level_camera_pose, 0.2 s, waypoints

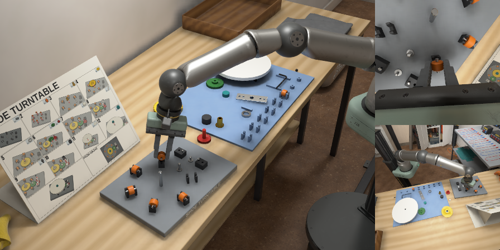R -85 941 1090, -17 97 -18, -98 -18 -3, 22. Base. Camera 1003, -1 61 79, 100 1 0
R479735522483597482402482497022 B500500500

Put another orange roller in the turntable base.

R479735522483597482402482497000
